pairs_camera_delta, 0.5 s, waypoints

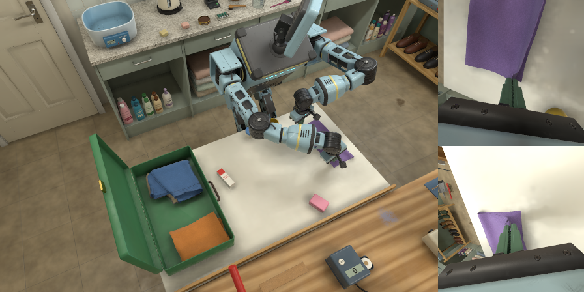R 546 58 1422, 38 35 86, -77 63 8, 3. L 421 -115 1551, 17 50 85, -83 53 -14, 1. Base. Camera 1240, -3 -58 -81

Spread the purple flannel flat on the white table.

R: position x=-5 y=+10 z=+7 rotation rx=-2.2 ry=-3.0 rz=+1.2 grip=+3 | L: position x=-11 y=+12 z=+7 rotation rx=+0.0 ry=-0.5 rz=-0.7 grip=-1 | base forward=+0 left=+0 turn_left=+0.0
